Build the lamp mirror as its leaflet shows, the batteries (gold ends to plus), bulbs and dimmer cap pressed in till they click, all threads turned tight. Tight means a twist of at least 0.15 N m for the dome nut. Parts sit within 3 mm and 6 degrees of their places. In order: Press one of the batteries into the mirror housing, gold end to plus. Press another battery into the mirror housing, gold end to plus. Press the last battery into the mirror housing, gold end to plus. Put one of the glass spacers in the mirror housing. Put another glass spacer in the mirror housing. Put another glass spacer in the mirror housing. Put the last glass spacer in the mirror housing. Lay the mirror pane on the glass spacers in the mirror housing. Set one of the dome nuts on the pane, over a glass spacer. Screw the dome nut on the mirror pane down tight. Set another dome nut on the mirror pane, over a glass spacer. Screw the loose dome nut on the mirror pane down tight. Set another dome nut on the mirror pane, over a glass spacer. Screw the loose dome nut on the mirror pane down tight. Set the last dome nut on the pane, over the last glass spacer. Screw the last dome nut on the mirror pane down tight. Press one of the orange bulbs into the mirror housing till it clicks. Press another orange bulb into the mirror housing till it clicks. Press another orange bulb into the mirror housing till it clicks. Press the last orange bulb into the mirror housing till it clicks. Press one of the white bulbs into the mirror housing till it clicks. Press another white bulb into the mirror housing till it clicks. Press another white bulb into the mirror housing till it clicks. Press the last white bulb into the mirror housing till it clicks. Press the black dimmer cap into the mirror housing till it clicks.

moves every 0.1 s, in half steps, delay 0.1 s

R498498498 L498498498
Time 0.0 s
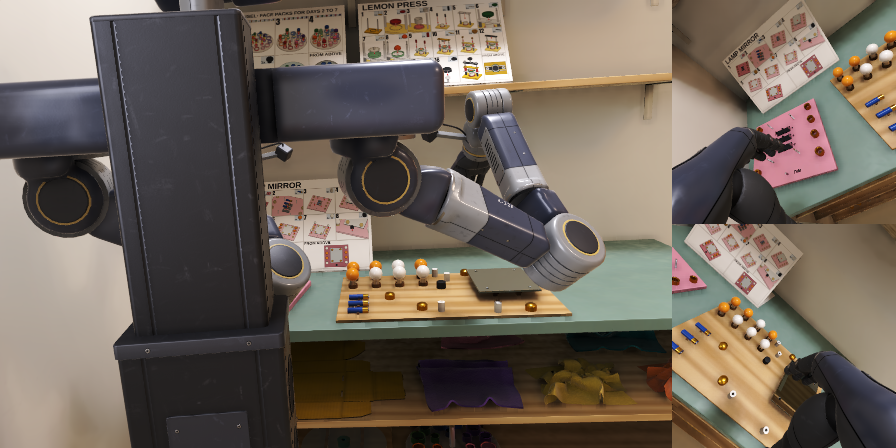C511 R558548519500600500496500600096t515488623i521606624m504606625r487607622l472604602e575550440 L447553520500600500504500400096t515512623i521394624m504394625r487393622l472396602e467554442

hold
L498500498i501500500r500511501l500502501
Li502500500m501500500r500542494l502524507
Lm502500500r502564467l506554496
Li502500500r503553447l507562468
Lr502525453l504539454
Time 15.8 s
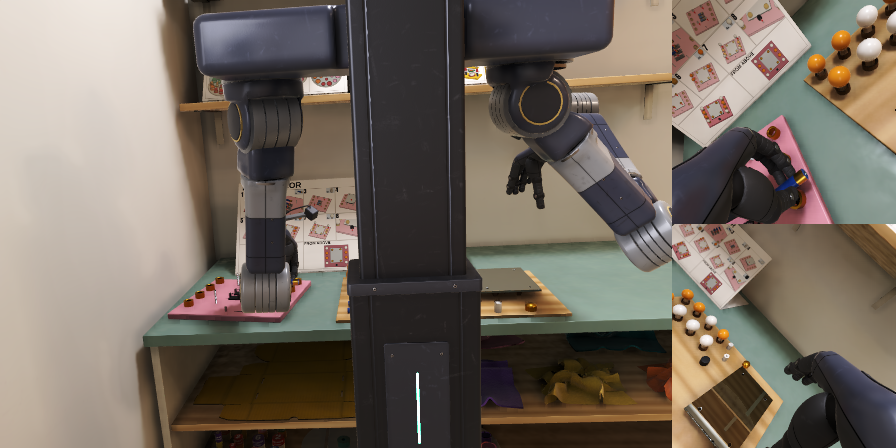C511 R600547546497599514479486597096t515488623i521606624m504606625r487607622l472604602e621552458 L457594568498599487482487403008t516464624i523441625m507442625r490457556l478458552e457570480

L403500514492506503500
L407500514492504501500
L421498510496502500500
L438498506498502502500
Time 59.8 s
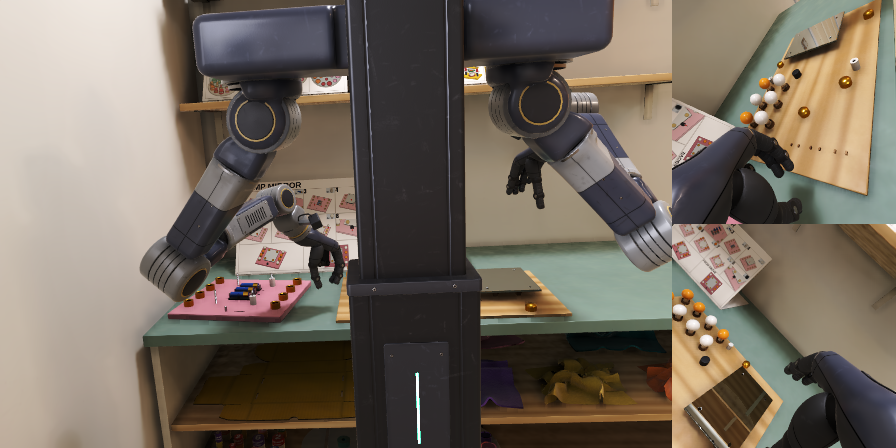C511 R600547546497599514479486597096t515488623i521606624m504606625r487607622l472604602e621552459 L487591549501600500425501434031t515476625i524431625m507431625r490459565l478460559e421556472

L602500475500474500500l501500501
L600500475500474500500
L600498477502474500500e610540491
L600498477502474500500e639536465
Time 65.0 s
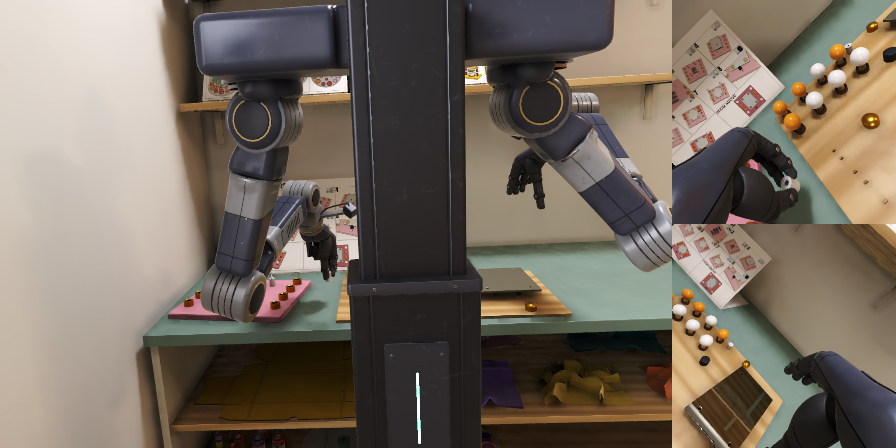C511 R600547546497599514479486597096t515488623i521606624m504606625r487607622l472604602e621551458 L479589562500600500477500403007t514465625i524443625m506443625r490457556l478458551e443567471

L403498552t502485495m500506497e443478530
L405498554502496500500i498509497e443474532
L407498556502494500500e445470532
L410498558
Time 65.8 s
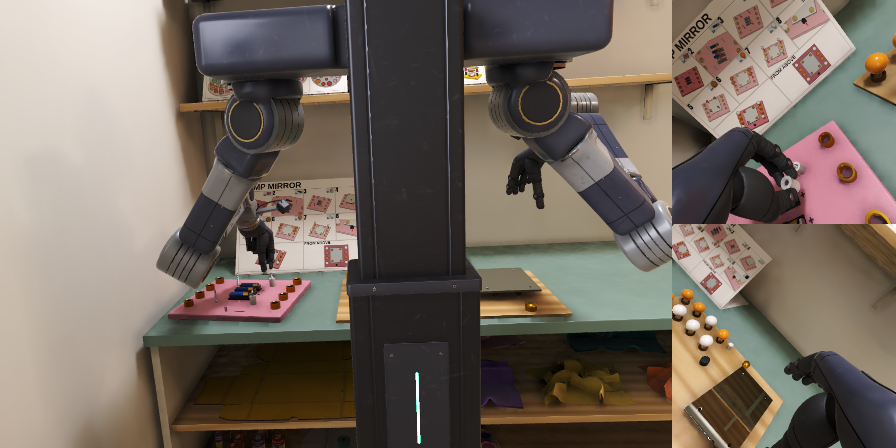C511 R600547547497599514479486597096t515488623i521606624m504606625r487607622l472604602e621552458 L441589586500600499483499401006t514464625i524443626m506443625r490457556l478458551e423556485

L413498557502496500500e470460543
L427498548502496500500e476462539
L443498536
L470498519
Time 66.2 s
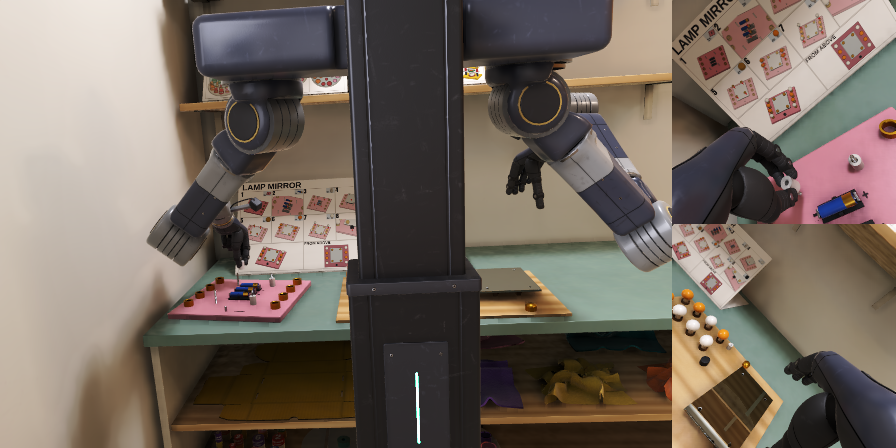C511 R600547547497599514479486597096t515488623i521606624m504606625r487607622l472604602e621552458 L423589598501600499486500401006t514464625i524443626m506443625r490457556l478458551e417547495

L490498505502500502500
hold
hold
hold
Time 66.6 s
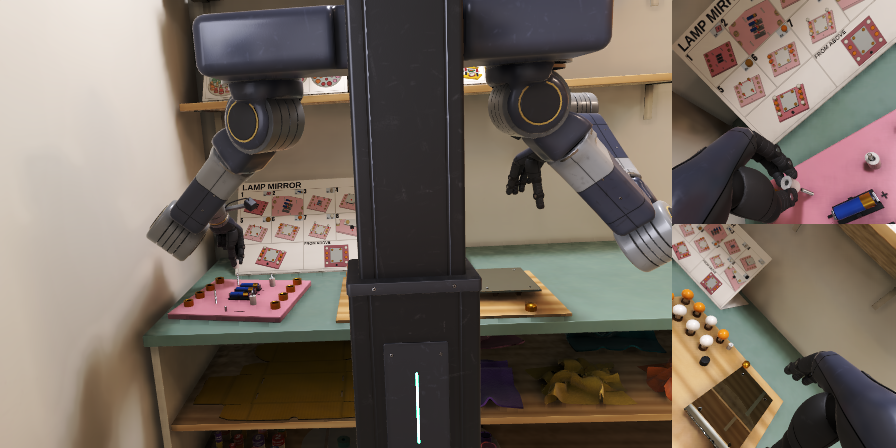C511 R600547546497599514479486597096t515488623i521606624m504606625r487607622l472604602e621552458 L421589600500600500486500401006t514464625i524443626m506443625r490457556l478458551e416545497

hold
L502500498
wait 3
L502510496502500498500
L503520494
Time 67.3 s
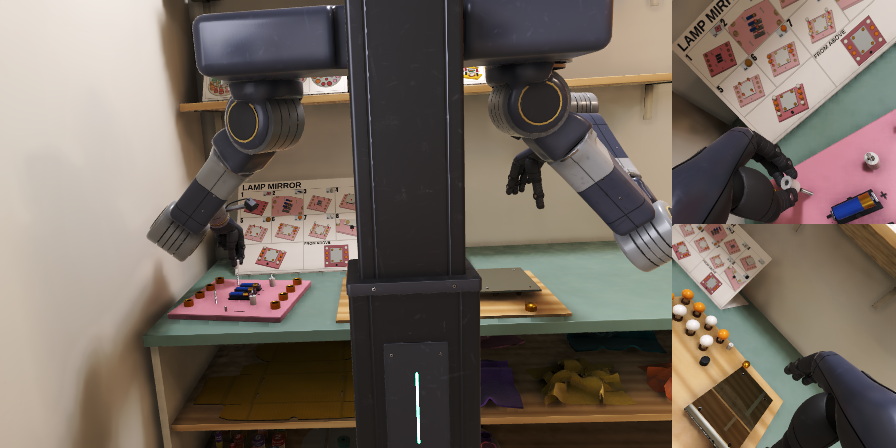C511 R600547547497599514479486597096t515488623i521606624m504606625r487607622l472604602e621552458 L421589600500600500486501401006t514464625i524443626m506443625r490457556l478458551e417545497

L501522494
L500522498
L500528498
L502532498
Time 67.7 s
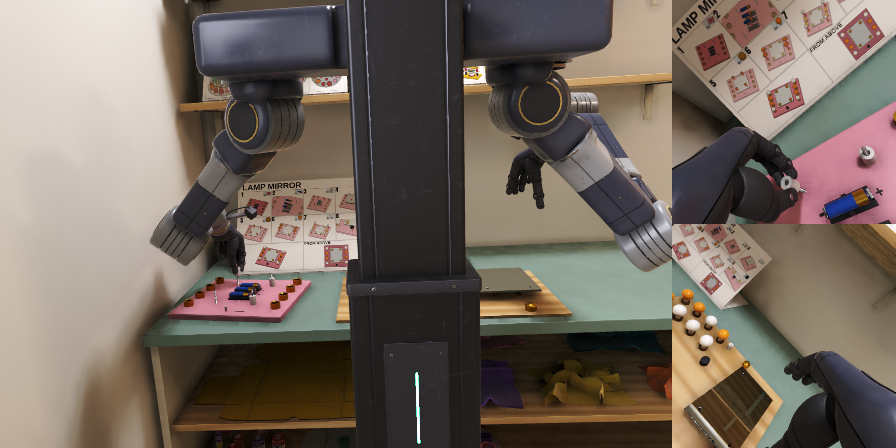C511 R600547547497599514479486597096t515488623i521606624m504606625r487607622l472604602e621552458 L421596599501600501486501401006t514464625i524443626m506443625r490457556l478458551e418548496

L502528498t502489497i498507498m500504499
L502524498t502489496m500505498
L502516498m500504498
L502508498t502489497
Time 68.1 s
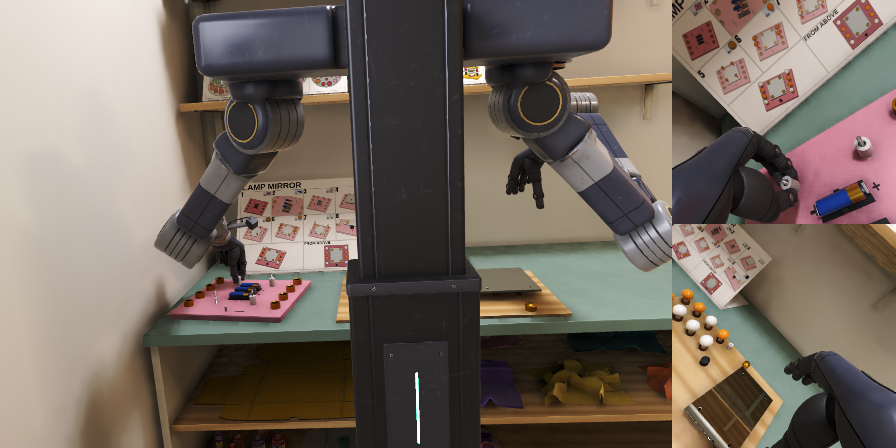C511 R600547547497599514479486597096t515488623i521606624m504606625r487607622l472604602e621552458 L421601599501600501486501401007t514464624i524443626m507443625r490457556l478458551e420549496

hold
Li499507497m499505498
Lt503487496i499508497
Lt503485495m500506498
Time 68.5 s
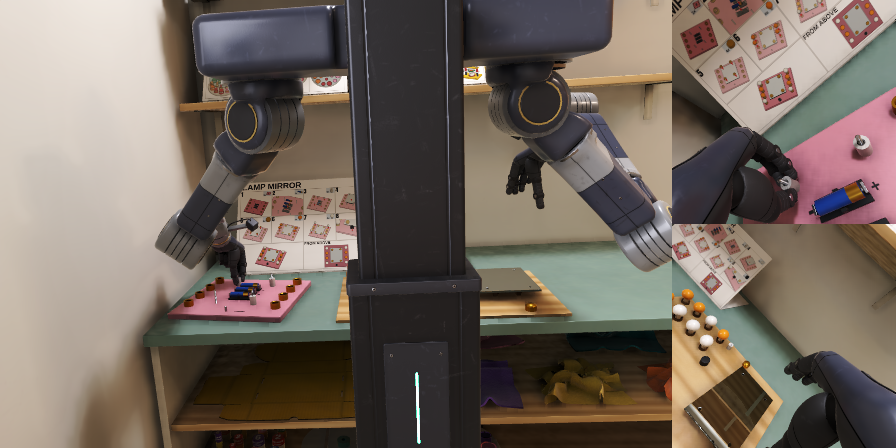C511 R600547546497599514479486597096t515488623i521606624m504606625r487607622l472604602e621552458 L421602599501600501486501401006t514464625i524444626m506443625r490457556l478458551e420549496

Lt502488496i498506498m500505498
L502502498t501496499i499502499m500502499
Lt500501500i500499500m500499500
L502500498t500503500i500498500m500498500
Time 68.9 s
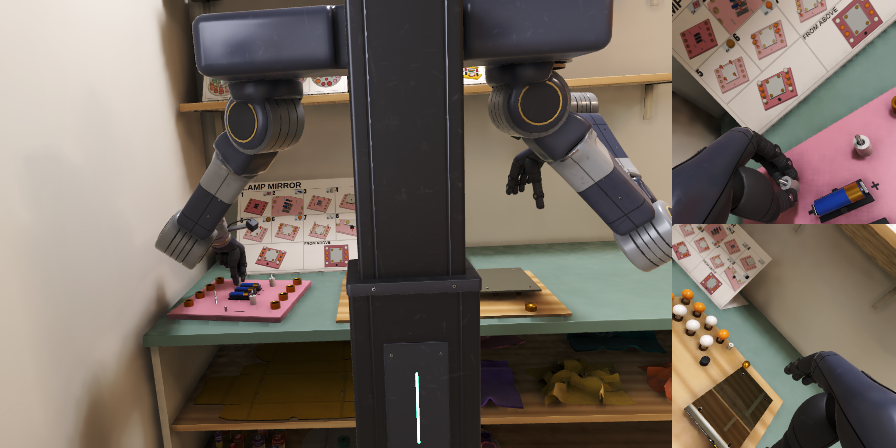C511 R600547546497599514479486597096t515488623i521606624m504606625r487607622l472604602e621552458 L421602599501600501486501401008t513465625i524443626m506442625r490457556l478458551e420549496

L502496498t500504500i500496500m500496500
L502492498t500504500i500496500m500496500
L500484498t501503500i500495500m500496500r500501502l500501501
L506460497t501508500i500490500m500491500r500504504l501502505
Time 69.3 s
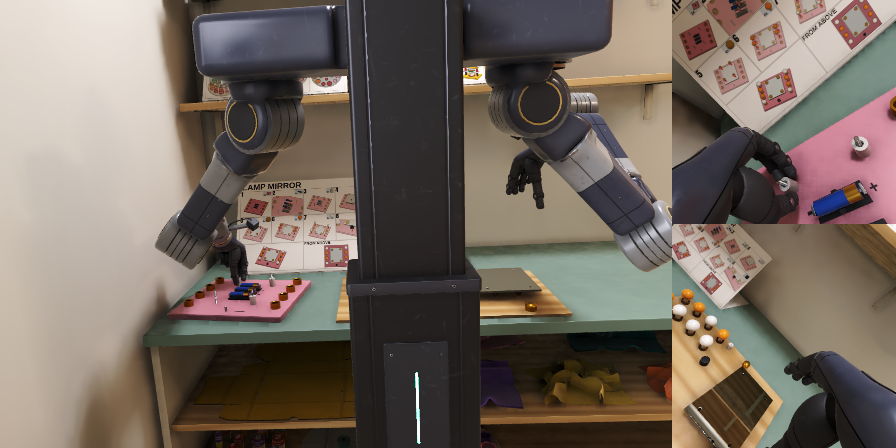C511 R600547547497599514479486597096t515488623i521606624m504606625r487607622l472604602e621552458 L422601599501600501486501401016t513469625i524439626m506438625r490457556l478458551e420549496

L522438498500502500500i499492500m500493500r500501505l500502503e484486502
L552440499500506500500t501505500r500501503l501502505e491488507
L582456499500508500500r500499505l500501504e505498512
L602478499500508500500l501501504e516506514
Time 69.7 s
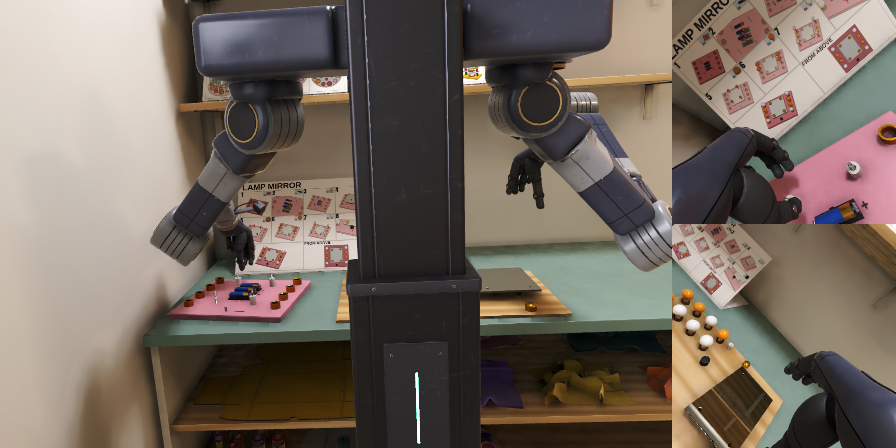C511 R600547546497599514479486597096t515488623i521606624m504606625r487607622l472604602e621552458 L430590599501600501483501402030t514476625i524431626m506431625r490459561l478461556e418547496

L606492499500508500500l500500502e520508518
L606496499500508500500r500500502l500500502e524506522
L606498497500508500500l500500501e527506525
L606498497500508500500e527504529
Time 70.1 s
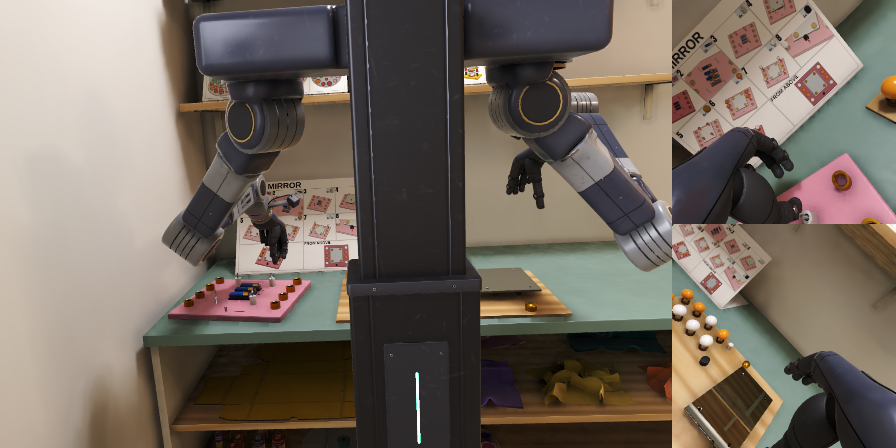C511 R600547547497599514479486597096t515488623i521606624m504606625r487607622l472604602e621551458 L453588600501600501477501403030t515476625i523431626m506431625r490459565l478461559e422549500

L606498499500510500500r500501501e528502533
L606498499500510500500e532498535
L604500499500508500500e534496537
L604500499500508500500e536494540
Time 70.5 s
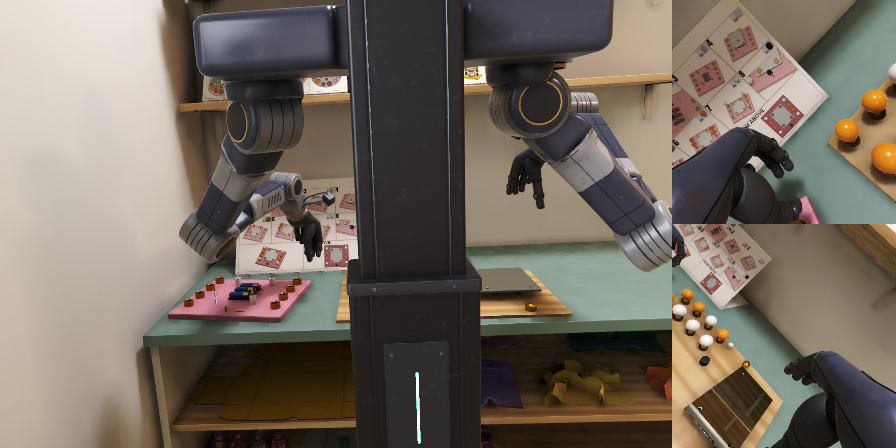C511 R600547547497599514479486597096t515488623i521606624m504606625r487607622l472604602e621552458 L477588600500600501470501405030t515476625i523431626m506431625r490460566l478461560e429549507

L604498497500508500500e541492542
L604498497500508498500e545490542
L604498499500508498500e549486541
L604498499502508500500e553484543
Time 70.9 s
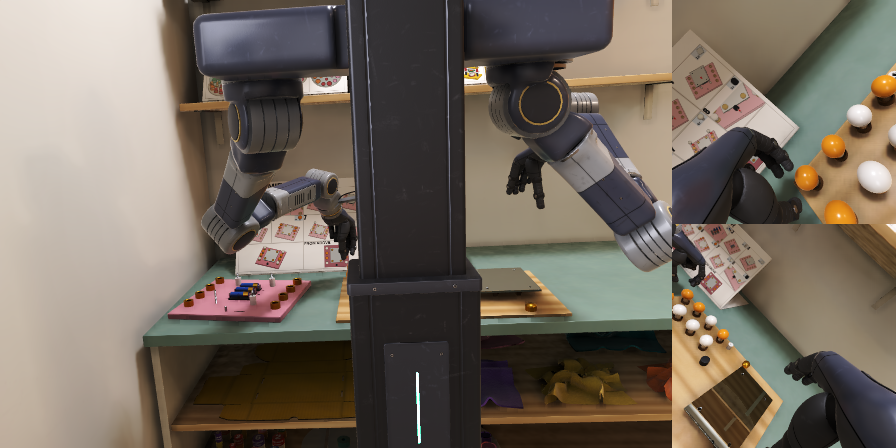C511 R600547547497599514479486597096t515488623i521606624m504606625r487607622l472604602e621552458 L500588600501600500464500407030t515476625i523431626m506431625r490460566l478461560e438548516

L604498497502508500500
L604498497500508500500
L604498499500508500500
L604498499500508500500
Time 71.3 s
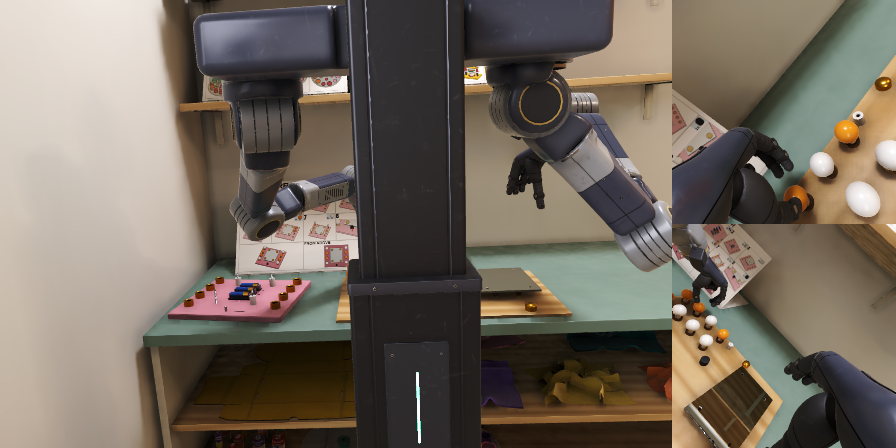C511 R600547547497599514479486597096t515488623i521606624m504606625r487607622l472604602e621552458 L524588600500600500459500409030t515476625i523431626m506431625r490460566l478461560e450544525

L604498497502508500500e576470530
L604498497502508500500e579466526
L600502498500508500500e584468517
L580510498500506498500e575476508
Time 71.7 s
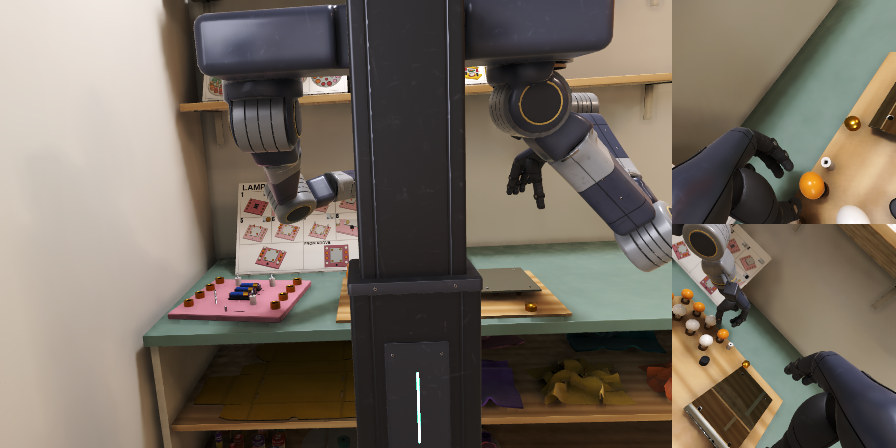C511 R600547547497599514479486597096t515488623i521606624m504606625r487607622l472604602e621552458 L550588600499600499452499412030t515476625i523431626m506431625r490460566l478461560e473536533

L556516498
L526510499
hold
L496498498
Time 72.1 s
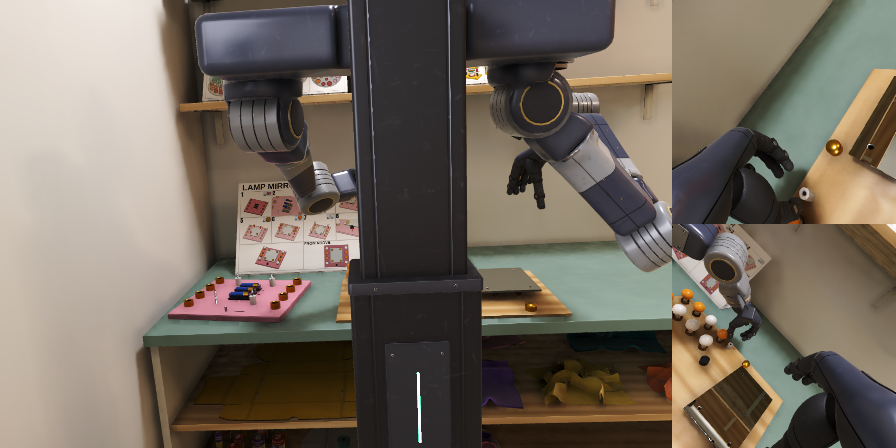C511 R601547547497599514479486597096t515488623i521606624m504606625r487607622l472604602e621552458 L558591600500600499451499413030t515476625i523431626m506431625r490460566l478461560e480534533

hold
hold
hold
hold
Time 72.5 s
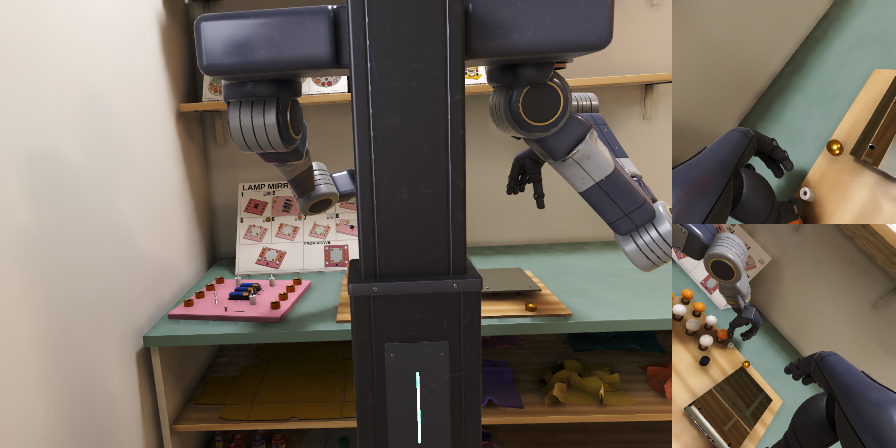C511 R600547547497599514479486597096t515488623i521606624m504606625r487607622l472604602e621552458 L558591600500600500451500413030t515476625i523431626m506431625r490460566l478461560e480534533

L496498498
hold
hold
hold
L496518496
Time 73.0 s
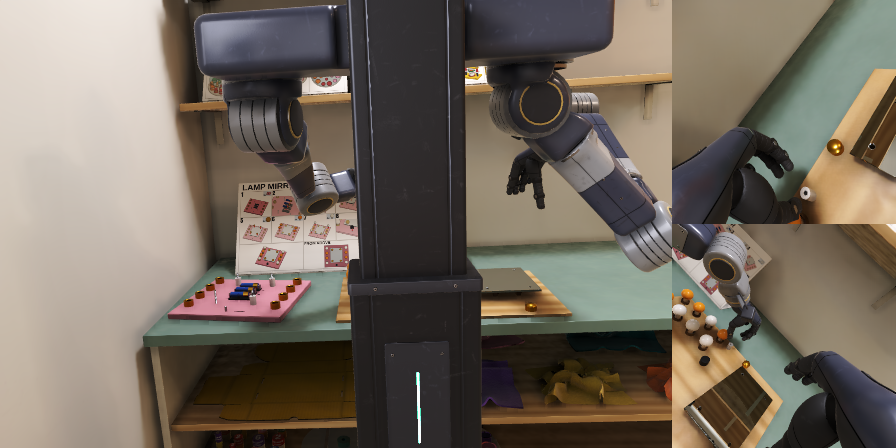C511 R600547547497599514479486597096t515488623i521606624m504606625r487607622l472604602e621552458 L558591600500600500451500413030t515476625i523431626m506431625r490460566l478461560e480534533

L494538497
L494548497
L496544498t500495500i500506500m500504500
L498534498t500494500m500505500
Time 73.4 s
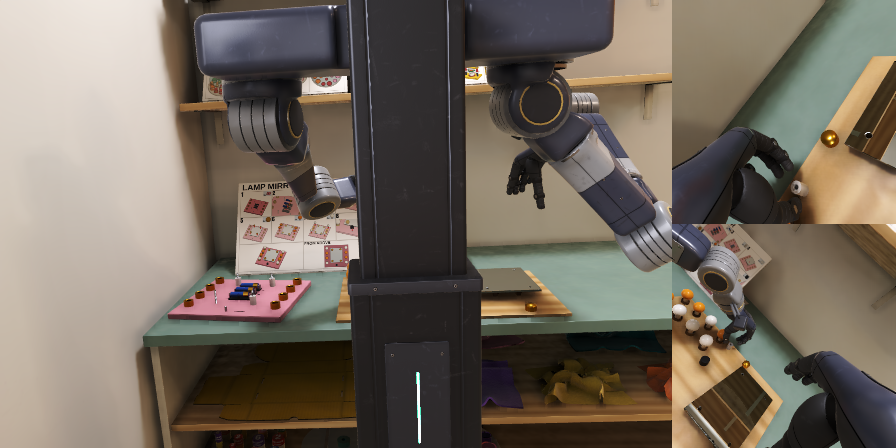C511 R600547547497599514479486597096t515488623i521606624m504606625r487607622l472604602e621552458 L557599600500600499451500413030t515476625i523431626m506431625r490460566l478461560e481536531

L498520498t500494500i500507500m500505500
L498508498502500500500t500495500i500507500m500505500
L498502498t500495500i500507500m500505500
Lt500495500i500507500m500505500
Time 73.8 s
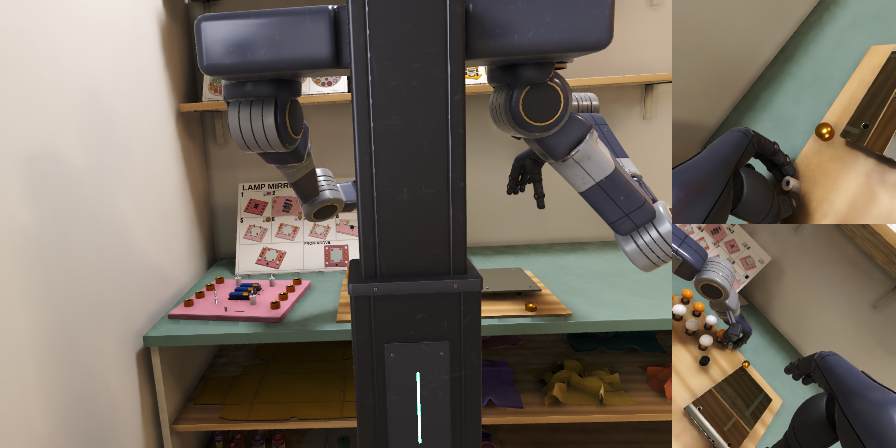C511 R600547547497599514479486597096t515488623i521606624m504606625r487607622l472604602e621552458 L557604600500600500451500413016t515469625i524439626m506437626r490460566l478461560e483537530

Lt500495500i500507500m500505500
Lt500500499i500501499m500505500
Li500500499m500503500
L498496496t501492498i499505498m500502499
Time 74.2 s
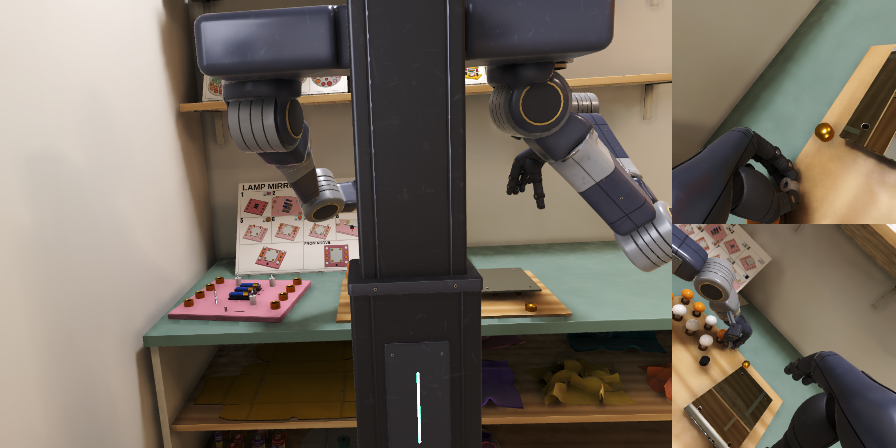C511 R600547547497599514479486597096t515488623i521606624m504606625r487607622l472604602e621552458 L557604600500600500451500413010t515467625i524444626m506442626r490460566l478461560e483537530

L498492496t501486496i499508498m500503497r500500497l501500497
L498482498
L496468498t501488497m500504498r500500497
L494444497500496500500t502489497m500505498r500500497l501499497
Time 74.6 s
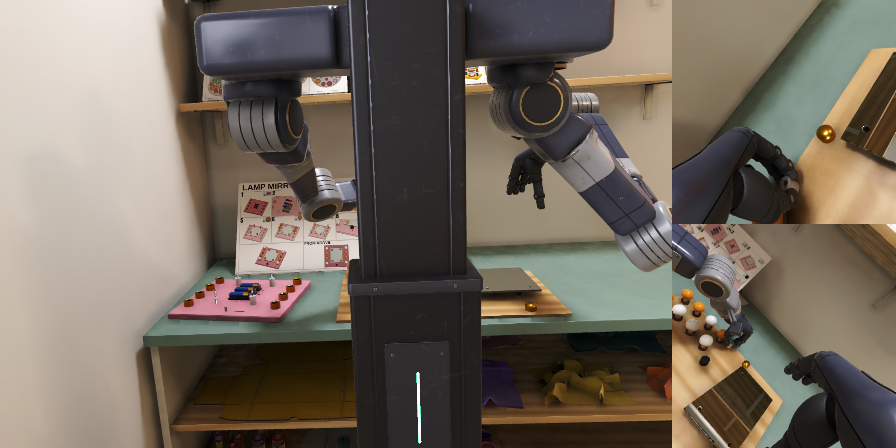C511 R600547547497599514479486597096t515488623i521606624m504606625r487607622l472604602e621552458 L557600600500600500451500413007t514465624i525445626m506442625r490460563l479461557e481537530

L485426493500490500500r500500497
L457426488500480500500i498508498e453494513
L428438481500470500500t503487496i497508497m499506497r500500497l500500498e434506505
L405462476498468500500t503486495i497509496m499507497l500500498e429522491
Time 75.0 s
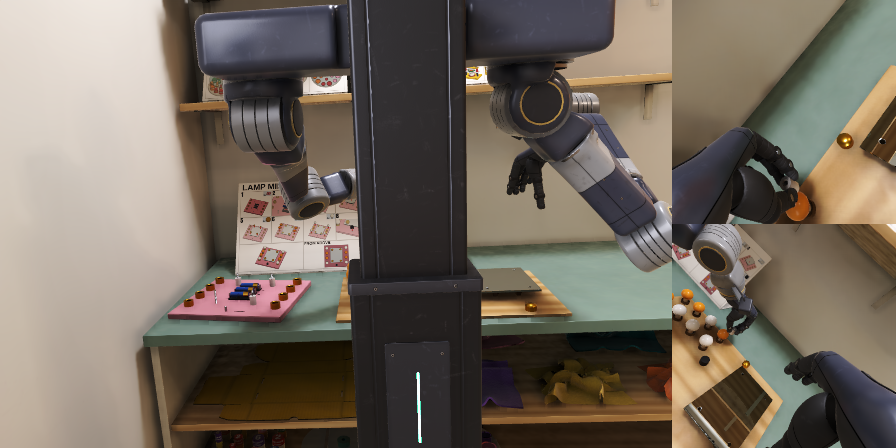C511 R600547547497599514479486597096t515488623i521606624m504606625r487607622l472604602e621552458 L551586599500600501462501408006t514465624i525445626m506442625r490460560l479460555e475536532

L395484475498468500500t503485495i497509496r500499497l500500498e427532479
L391496473498466500500l500499498e431534471
L391500473498466500500e436534464
L391502473498468502500r499499499e442534460
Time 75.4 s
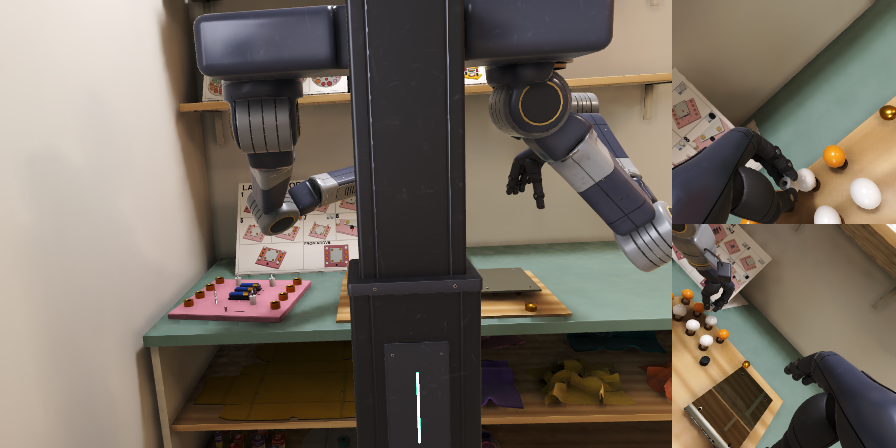C511 R600547547497599514479486597096t515488623i521606624m504606625r487607622l472604602e621552458 L528582593501600501486501401006t514465624i524445626m506442625r491459557l479460552e458542528

L390502471498466502500e447532455
L390502471498466500500i498510496r499499499l500499499e451530453
L391502473498468500500e455528450
L391502473498468502500e460526448
